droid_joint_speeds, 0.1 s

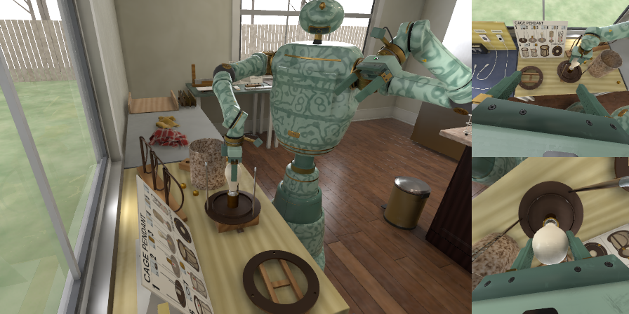R joints 91 4 -112 62 -106 83 -102, 527 -25 200, 0 -1 -100, 70 71 -1, 61. L joints 59 78 -20 126 -108 91 -25, 416 293 531, 59 -44 -68, -67 -73 -10, 110. Torso joints 426. Base. Camera 1169 539 698, -68 -58 -45, -66 75 2

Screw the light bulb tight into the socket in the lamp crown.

[-0.06, -0.03, -0.01, -0.08, 0.00, -0.03, -0.02, 0.47, 0.01, -0.01, -0.01, -0.01, -0.01, 0.01, 0.00, 0.00, 0.000, 0.000, 0.000, 0.00]
